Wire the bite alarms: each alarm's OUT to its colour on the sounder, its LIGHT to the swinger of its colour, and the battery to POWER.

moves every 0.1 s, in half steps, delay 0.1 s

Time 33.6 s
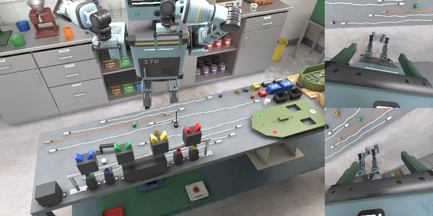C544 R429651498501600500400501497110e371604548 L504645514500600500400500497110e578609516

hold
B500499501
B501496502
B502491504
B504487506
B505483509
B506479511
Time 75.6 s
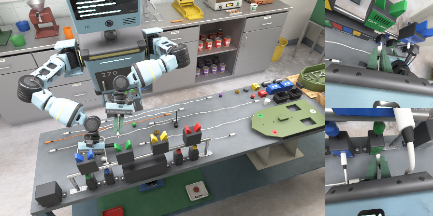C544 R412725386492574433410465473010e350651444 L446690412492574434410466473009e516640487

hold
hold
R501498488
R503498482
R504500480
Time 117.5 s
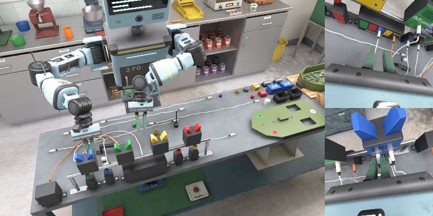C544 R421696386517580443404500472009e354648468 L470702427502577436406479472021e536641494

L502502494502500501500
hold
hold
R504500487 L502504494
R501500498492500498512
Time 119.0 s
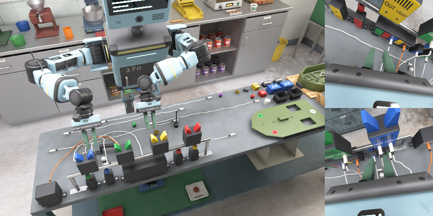C544 R421689395516579440403500475021e349645472 L485702428516578439413482454021e542639496

R539500543500524500500 L597502512504464495500
R549510540500528500500 L596504514504466495500
R558518538502530501500 L598506515506466495500
R561520535500532500500 L598504513506464495500
R562522535500532500500 L598502513504464495500
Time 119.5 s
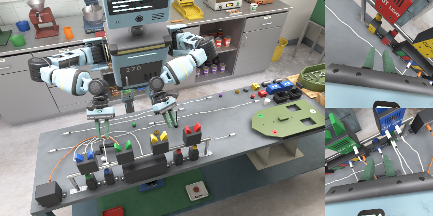C544 R432690407502579438400500497024e358641467 L510703432537579450431487428021e551637500

R562522537500532500503 L598504515506464495500
R562522537500532500500e592490471 L598504515505464497500
R562522535500532500500e595492476 L598504513505464497500
R562520535500534500500e597496481 L598502515505464497500
R561520535500534500503 L596502514505464497503
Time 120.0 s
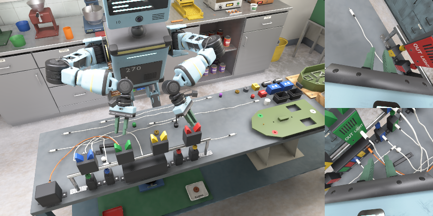C544 R448696417483579440404500527027e382638459 L537704436553579469459493409021e560638504

R561524535500532500500 L596506514505466497500
R561528533500532500500 L596510514507466498500
R562534523500532500500 L594518514506464500500
R561542512500532500500 L588530514504464499500e512522502
R561556497500532500500 L581548514502464499500e507528498
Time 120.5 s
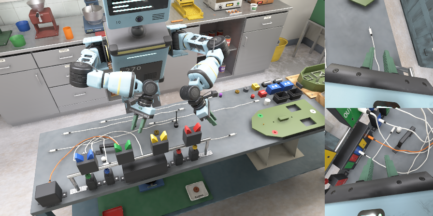C544 R465702425466579448416500555030e408642456 L562706440561579493490498401024e567642507

R559566484500530500500 L571560513502466501500
R554574472498528499500 L562568510500468500500
R547576468498524499500 L550574509500472500500
R539562468498520499500 L538562507500478500500
R528546475499514498500 L527546506500484500500
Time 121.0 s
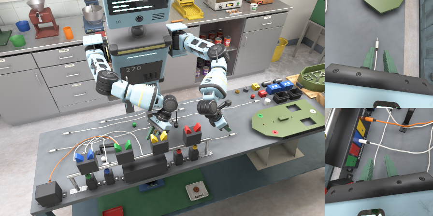C544 R480720421453579460435499576030e433658461 L581722443560579513521500402024e568653505

R515526486501506498500 L515524505
R504508493500502500500 L504508501
hold
hold
L510512503500496500495
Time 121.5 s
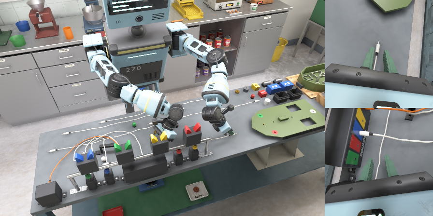C544 R484727418450579464441500581030e442665465 L584729444559579517528500404024e567657505

L519526508500494500494
L518530510500494500500
R500500500 L511526505
L504522501
L500520500
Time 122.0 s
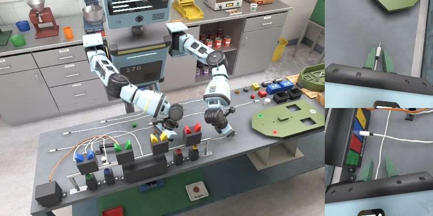C544 R484727418451579463440500580030e441665465 L588734445558579520532500405018e567661505

L500512500
hold
hold
L500502500500500500482
hold
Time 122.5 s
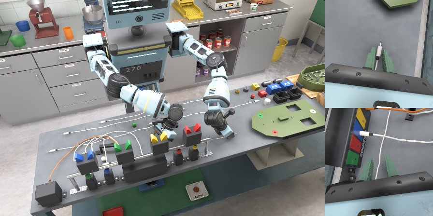C544 R484727418451579463440500580030e441665465 L588737445558579519531500405018e567663504

hold
hold
L509492505
L520474518
L531454530
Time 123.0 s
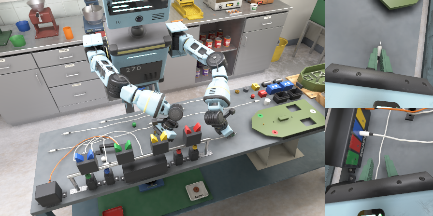C544 R484727418451579464440500580030e441665465 L589736446558579520531500405009e568662505

L535444538
L541450546
L549464552
L554482556
L558494559
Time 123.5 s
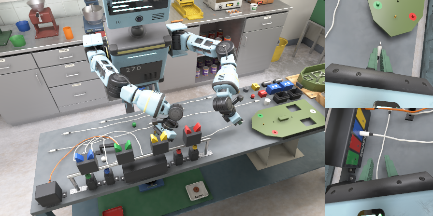C544 R484727418451579463440500580030e441665465 L599724458558579519531500405009e580653516

R500500500 L555498560
L555500560
L557500561e541510565
L559500561
L557500561
